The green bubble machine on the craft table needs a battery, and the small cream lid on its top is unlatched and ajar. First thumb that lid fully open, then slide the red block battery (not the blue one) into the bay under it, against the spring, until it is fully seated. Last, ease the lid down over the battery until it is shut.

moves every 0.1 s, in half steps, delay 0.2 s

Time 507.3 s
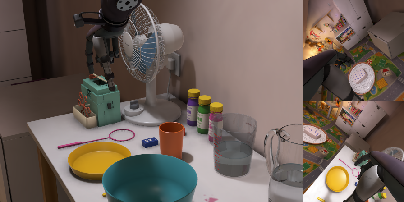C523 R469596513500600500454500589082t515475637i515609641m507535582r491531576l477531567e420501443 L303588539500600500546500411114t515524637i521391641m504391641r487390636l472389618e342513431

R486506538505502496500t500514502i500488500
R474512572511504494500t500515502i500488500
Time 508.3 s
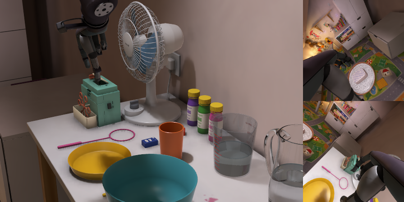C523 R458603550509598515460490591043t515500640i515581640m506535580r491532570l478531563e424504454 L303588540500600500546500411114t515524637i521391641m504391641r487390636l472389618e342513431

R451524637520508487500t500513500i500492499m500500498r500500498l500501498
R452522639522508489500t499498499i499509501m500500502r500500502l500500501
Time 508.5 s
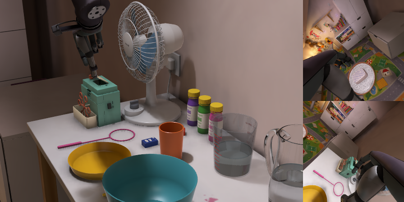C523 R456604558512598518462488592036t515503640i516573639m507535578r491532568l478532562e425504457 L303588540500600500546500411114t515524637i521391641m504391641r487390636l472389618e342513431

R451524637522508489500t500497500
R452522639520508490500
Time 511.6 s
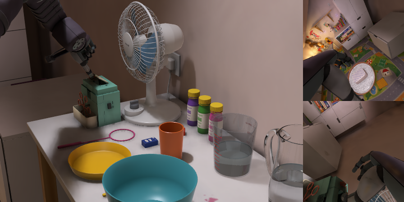C523 R446629626529586541467469589040t515503640i515581640m506535580r491532570l478532562e426539506 L303588539500600500546500411114t515524637i521391641m504391641r487390636l472389618e342513430

R518488511
R517480510
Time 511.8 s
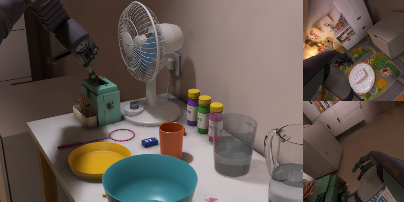C523 R447630627530586541467469589040t515503640i515581640m506535580r491532570l478532562e427540506 L303588539500600500546500411114t515524637i521391641m504391641r487390636l472389618e342513430

R520476510
R521476512
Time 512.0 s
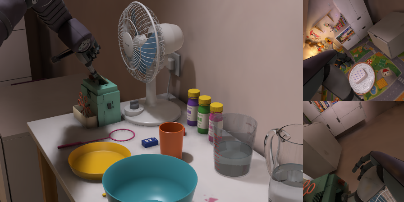C523 R449630628529586542466469589040t515503640i515581640m506535580r491532570l478532562e427541507 L303588539500600500546500411114t515524637i521391641m504391641r487390636l472389618e342513430

R524480512
R522484513
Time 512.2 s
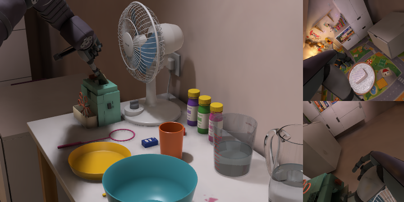C523 R451628630530586542466469589040t515503640i515581640m506535580r491532570l478532562e427541507 L303588539500600500546500411114t515524637i521391641m504391641r487390636l472389618e342513430

R525488514
R525490514
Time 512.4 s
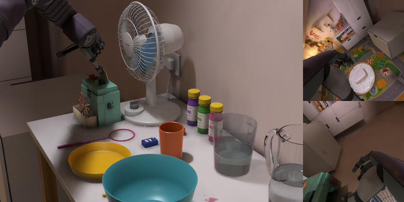C523 R453626631529586542467469589040t515503640i515581640m506535580r491532570l478532562e427542508 L303588539500600500546500411114t515524637i521391641m504391641r487390636l472389618e342513430

R525496514
R525498514
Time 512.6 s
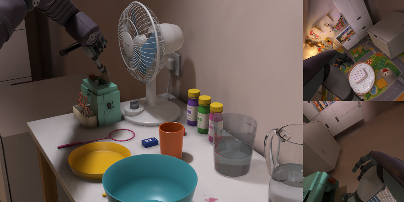C523 R455626632529586542466469589040t515503640i515581640m506535580r491532570l478532562e427544508 L303588539500600500546500411114t515524637i521391641m504391641r487390636l472389618e342513430

R521502512
R516502508
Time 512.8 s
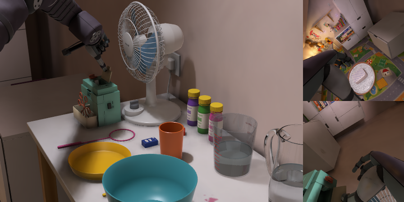C523 R457626633529586542466469589040t515503640i515581640m506535580r491532570l478532562e428545509 L303588539500600500546500411114t515524637i521391641m504391641r487390636l472389618e342513430

R510502503
R506500501t499500499
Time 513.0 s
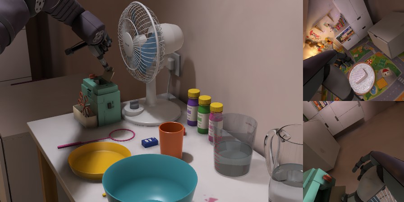C523 R458626634529586541467469589040t516503640i515581640m506535580r491532570l478532562e428547510 L303588539500600500546500411114t515524637i521391641m504391641r487390636l472389618e342513430

R498494497
R492482493t499499499
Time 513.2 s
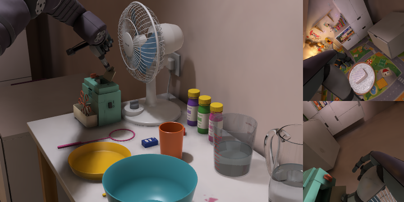C523 R459626635529586542467469589040t516503640i515581640m506535580r491532570l478532562e428548510 L303588539500600500546500411114t515524637i521391641m504391641r487390636l472389618e342513430

R488462491t499499500
R488446491
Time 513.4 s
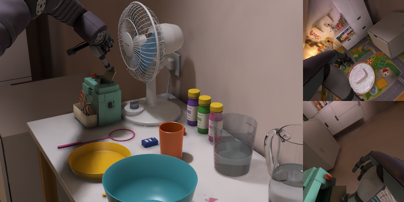C523 R458626635529586541467469589040t515503639i515581640m506535580r491532570l478532562e428547510 L303588539500600500546500411114t515524637i521391641m504391641r487390636l472389618e342513430

R491452492
hold
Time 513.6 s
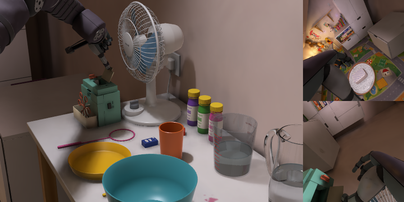C523 R458622634530586542466468589041t515502639i515581640m506535580r491532570l478532562e427545509 L303588539500600500546500411114t515524637i521391641m504391641r487390636l472389618e342513430

R499486496
R500494497
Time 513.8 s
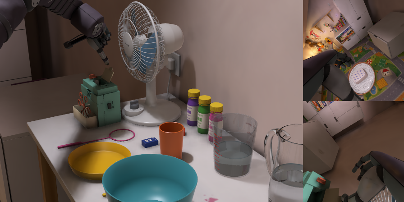C523 R457619634529586542466468589041t515502639i515581640m506535580r491532570l478532562e426543508 L303588539500600500546500411114t515524637i521391641m504391641r487390636l472389618e342513430

hold
hold
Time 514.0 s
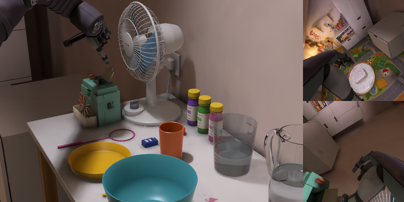C523 R457619634529586542466468589041t515502639i515581640m506535580r491532570l478532562e426543508 L303588539500600500546500411114t515524637i521391641m504391641r487390636l472389618e342513430

R505496471498502501500t500509500i500495500
R514496442495504504500
R525496411494508505500t500505500i500495500
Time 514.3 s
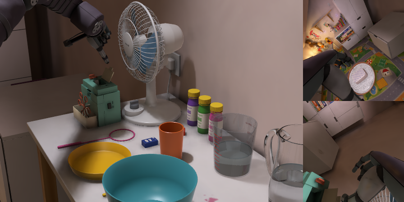C523 R457619634530586542466468589041t515502639i515581640m506535580r491532570l478532562e426543508 L303588539500600500546500411114t515524637i521391641m504391641r487390636l472389618e342513430

R532494390492508506500t500499500i500495500
R538496374490510507500
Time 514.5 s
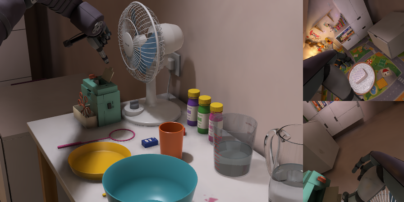C523 R458619629529587540468469590031t515510639i515577640m506535580r491532570l478532562e428538504 L303588540500600500546500411114t515524637i521391641m504391641r487390636l472389618e342513430

R540496364489510508500t501500500
R539496360489512508500t500503500
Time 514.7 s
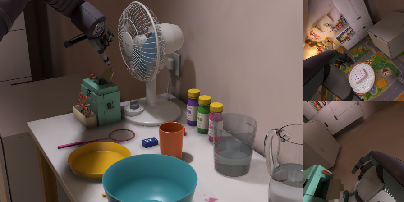C523 R460619623529588538470470591031t514509639i515575640m506535580r491532570l478532562e430535501 L303588539500600500546500411114t515524637i521391641m504391641r487390636l472389618e342513430

R539496363488510507500t500501500i500497500
R538498361488510507500t500506500i501492499m500500497r500500498l500500498
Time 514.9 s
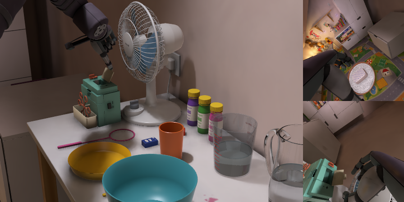C523 R464619609528590534474472593030t515509639i515572640m506535580r491532570l478532562e434527491 L303588539500600500546500411114t515524637i521391641m504391641r487390636l472389618e342513430

R541498359488510507500t500501500i500498500m500500499r500500499l500499500
R541498359489512508500t500501500i500503500m500500501r500500501
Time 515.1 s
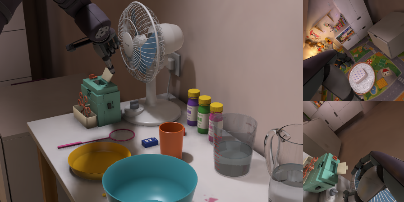C523 R467619601528591532477474594028t515510639i515572640m506535580r491532570l478532562e435524487 L303588539500600500546500411114t515524637i521391641m504391641r487390636l472389618e342513430

R542498363489512508500m500500502r500500501l500500501e502460426
R540498364489510508500e493462435
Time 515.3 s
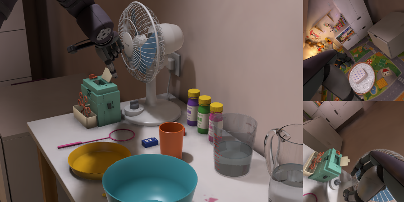C523 R471619587527592527480477595024t515512639i515568640m507535578r491532569l478531562e437519477 L303588539500600500546500411114t515524637i521391641m504391641r487390636l472389618e342513430

R543500367489510508500e488466444
R550504390489510508500e494478459
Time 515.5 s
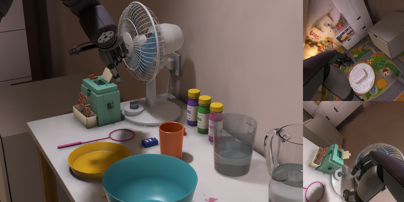C523 R474619576525594524484480597026t515512639i515572640m506535580r491532570l478531562e437515471 L303588539500600500546500411114t515524637i521391641m504391641r487390636l472389618e342513430

R560514420489510508500
R573528467489510508500
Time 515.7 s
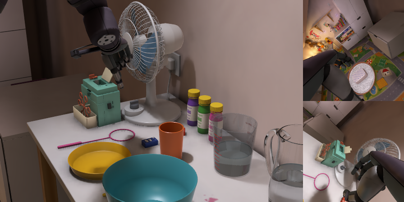C523 R477619566524595520487482598026t515512639i515572640m506535580r491532570l478532562e436513467 L303588539500600500546500411114t515524637i521391641m504391641r487390636l472389618e342513431

R589538508488512507500
R597546542488512507500
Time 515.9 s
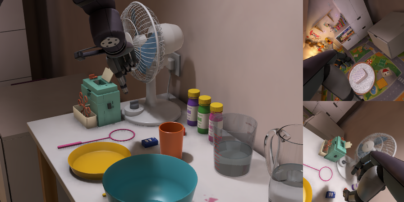C523 R482620560522596517490485598027t515512639i515572640m506535580r491532570l478532562e437513467 L303588539500600500546500411114t515524637i521391641m504391641r487390636l472389618e342513431

R603550560489512506500
R607554572489512506500
